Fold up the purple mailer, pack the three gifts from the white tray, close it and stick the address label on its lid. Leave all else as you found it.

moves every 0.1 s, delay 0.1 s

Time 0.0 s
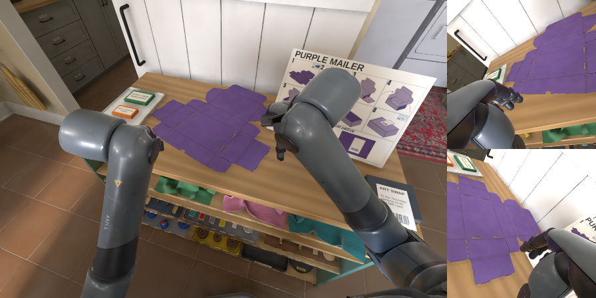C550 R533595343499600500491499600096t517487622i529606624m506607625r482607621e586610277 L452605336500600500509500400096t517513622i529394623m506393625r482393621e441623253 E494549

hold
R500497500 L500497500
R500490500e500491501 L500490500e500491501
R500482500e500482500 L500482500e500482500
R500477499e500478501 L500477499e500478501
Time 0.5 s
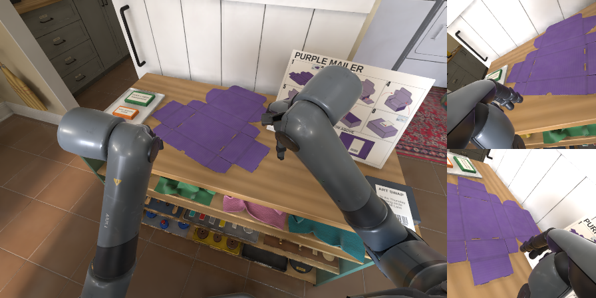C550 R533595343499600500491499600096t517487622i529606624m506607625r482607621e585611277 L452605336500600500509500400096t517513622i529394623m506393625r482393621e441624254 E494549

R500477499e499479502 L500477499e500479502
R500479500e500480500 L500479500e500480500
R500486500e501482496 L500487501e500482495
R500495500 L500495500
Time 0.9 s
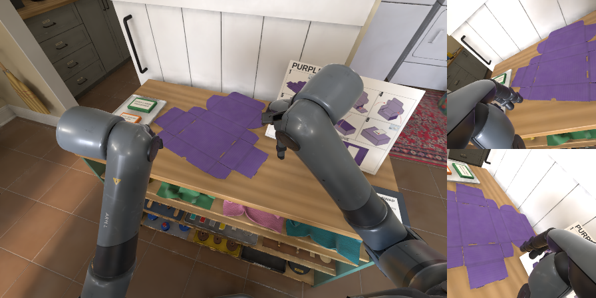C550 R533594343499600501491499600096t517487622i529606624m506607625r482607621e585611278 L452604336500600500509500400096t517513622i529394623m506393625r482393621e441624255 E494549

hold
hold
hold
hold
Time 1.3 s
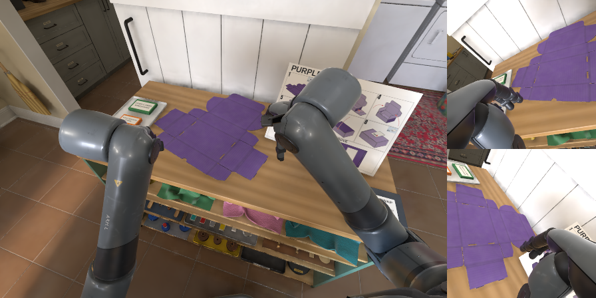C550 R533595343499600500491499600096t517487622i529606623m506607625r482607621e586610277 L452605336500600500509500400096t517513622i529394623m506393625r482393621e441623253 E494549

B500500501
B500500505
B500500513
B500500523
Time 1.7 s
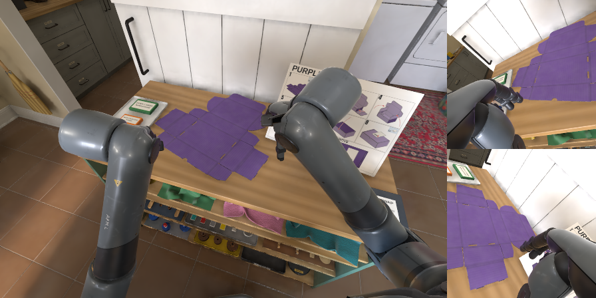C550 R533595343499600501491499600096t517487622i529606623m506607625r482607621e586610276 L452605336500600500509500400096t517513622i529394623m506393625r482393621e441623254 E494549

B500500532
R498500500 L498500500 B500500539
B500500546
R499499500 L499500499 B500500552
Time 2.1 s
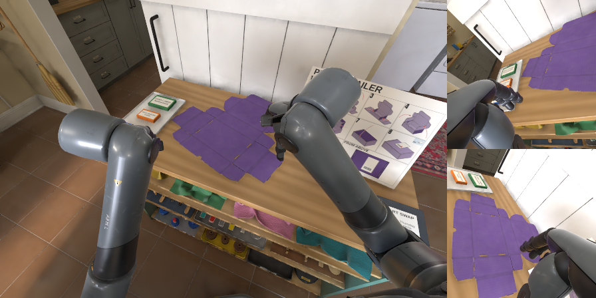C550 R533595343499600500491499600096t517487622i529606623m506607625r482607621e586610275 L452605336500600500509500400096t517513622i529394623m506393625r482393621e441623254 E494549

B500500559
B500500564
R499500500 B500500569
B500500573
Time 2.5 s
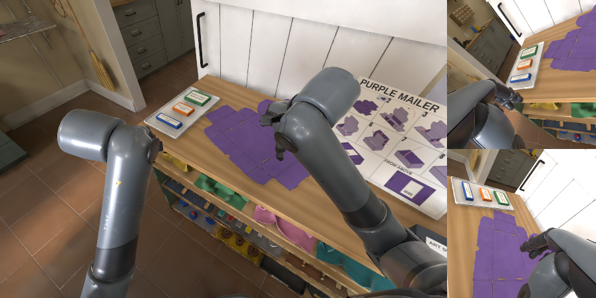C550 R533595344499600500491499600096t517487622i529606623m506607625r482607621e587610275 L452605336500600500509500400096t517513622i529394623m506393625r482393621e441623255 E494549

B500500577
B500500580
B500500582
B500500583
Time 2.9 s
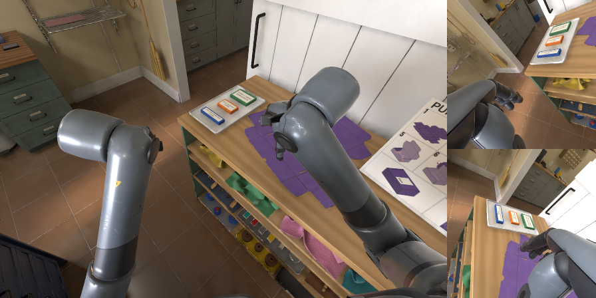C550 R533595344499600500491500600096t517487622i529606623m506607625r482607621e587610274 L452605336500600500509500400096t517513622i529394623m506393625r482393621e442623255 E494549

B500500583
B500500581
B500500580
B500500577
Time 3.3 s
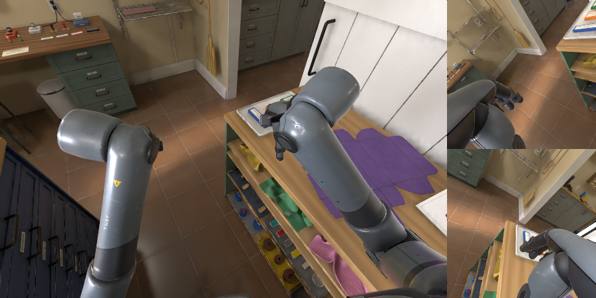C550 R533595344499600500491500600096t517487622i529606623m506607625r482607621e587610274 L452605336500600500509500400096t517513622i529394623m506393625r482393621e442623255 E494549

B500500574
B500500570
B500500565
B500500559
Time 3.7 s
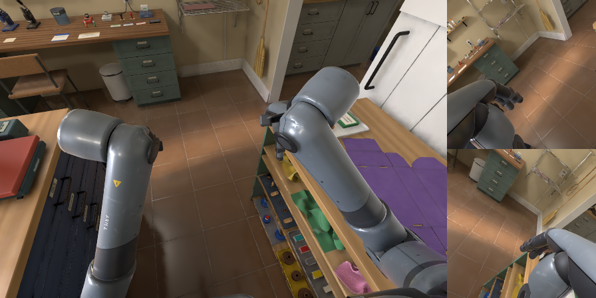C550 R533595344499600500491500600096t517487622i529606623m506607625r482607621e587610275 L452605336500600500509500400096t517513622i529394623m506393625r482393621e442623255 E494549

B500500552
B500500545
B500500538
R501500499 B500500530
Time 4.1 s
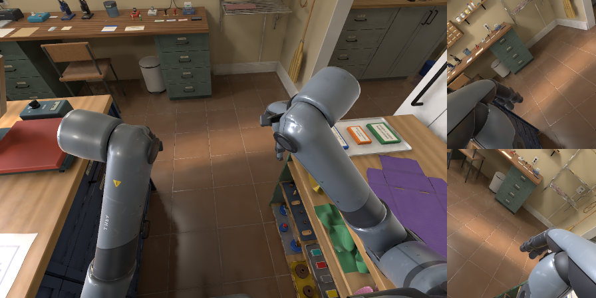C550 R533595344499600500491500600096t517487622i529606623m506607625r482607621e586610276 L452605336500600500509500400096t517513622i529394623m506393625r482393621e441623254 E494549

L501500500 B500500522
R501500500 B500500514
R502500500
L501500501 B505500501
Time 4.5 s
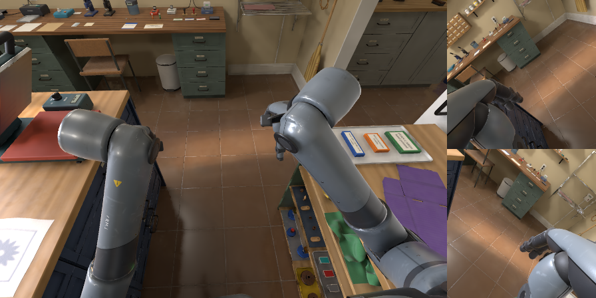C550 R533595344499600500491499600096t517487622i529606623m506607625r482607621e586610277 L452605336500600500509500400096t517513622i529394623m506393625r482393621e441623253 E494549

B516500499
L500500502 B528500499
B539500499
B549500499
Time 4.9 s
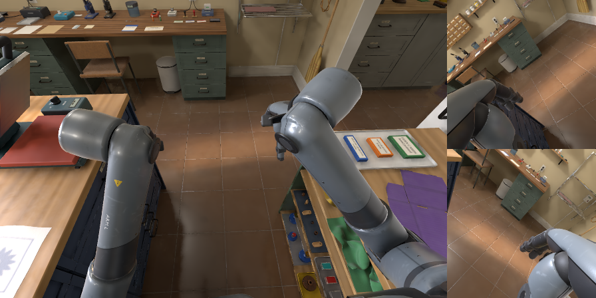C549 R533595344499600501491499600096t517487622i529606623m506607625r482607621e586610276 L452605336500600501509501400096t517513622i529394623m506393625r482393621e441623253 E494549

B556500499
B561500499
B564500498
B564500498
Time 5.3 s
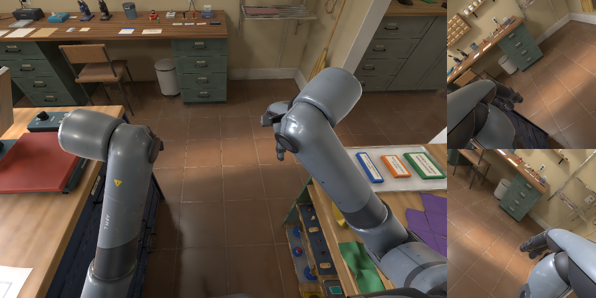C550 R533595344499600501491499600096t517487622i529606623m506607625r482607621e586610273 L452605336500600500509500400096t517513622i529394623m506393625r482393621e441623250 E494549

B561500499
B557500499
B550500499
B541500499
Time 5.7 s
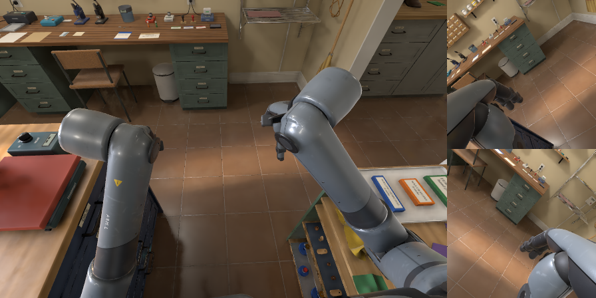C550 R533596343499600500491500600096t517487622i529606623m506607625r482607621e586610273 L452606336500600500509500400096t517513622i529394623m506393625r482393621e441623250 E494549

B530500500
B519500500
hold
B501500496
